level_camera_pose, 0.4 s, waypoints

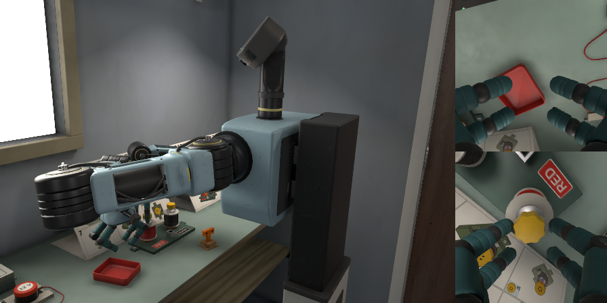R -276 521 1140, 0 100 0, 22 0 -97, 36, tips 18 -26 131, 19 26 131, -19 26 131, -19 -25 131. L -270 490 869, 0 100 0, -71 0 -70, 32, tips 19 24 109, 19 -24 109, -19 -24 110, -19 24 109. Base. Camera 622, 1 24 97, 100 -3 0
R431630535500600500522500403036t500500500i500500500m500500500r500500500 L432623467500600500429500430032t500500500i500500500m500500500r500500500 B500500500

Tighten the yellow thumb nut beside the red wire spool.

R434630531500600500598500481036r500501500 L432623467500600500429499430032
